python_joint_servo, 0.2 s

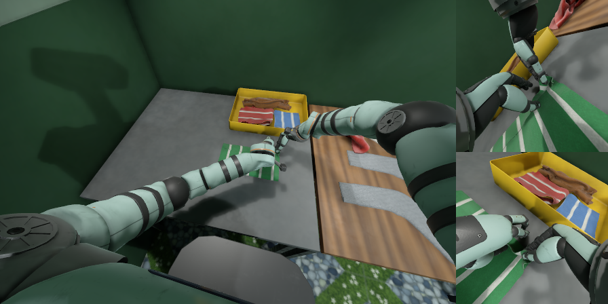R joints 98 18 -148 53 9 31 155, 580 -68 803, -41 30 -86, 90 24 -35, 0, tips 14 34 105, 18 41 105, 3 42 106. L joints 43 6 -45 74 12 -74 77, 561 -27 795, 21 -2 -98, -97 9 -21, 41, tips 11 -34 104, 18 -87 105, 3 -90 105. Torso joints 266. Base. Head 14 49. Camera 122 19 1383, 56 16 -81, 25 -97 -3
right.servo_j([1.708, 0.312, -2.576, 0.927, 0.151, 0.534, 2.707])
right.gripper.move(0.000)
right.move_thumb(0.014, 0.034, 0.105)
right.move_index(0.018, 0.041, 0.105)
right.move_middle(0.003, 0.042, 0.106)
left.servo_j([0.755, 0.097, -0.790, 1.292, 0.211, -1.296, 1.344])
left.gripper.move(0.041)
left.move_thumb(0.011, -0.034, 0.104)
left.move_index(0.018, -0.087, 0.105)
left.move_middle(0.003, -0.090, 0.105)
torso.move(0.266)
base.move(0.000, 0.000, 0.000)
head.move(0.250, 0.848)

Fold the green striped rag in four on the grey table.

right.gripper.move(0.001)
right.move_thumb(0.014, 0.051, 0.099)
right.move_index(0.016, 0.031, 0.101)
right.move_middle(0.004, 0.036, 0.103)
left.servo_j([0.757, 0.099, -0.788, 1.291, 0.214, -1.295, 1.341])
left.gripper.move(0.042)
left.move_index(0.018, -0.089, 0.104)
head.move(0.248, 0.848)
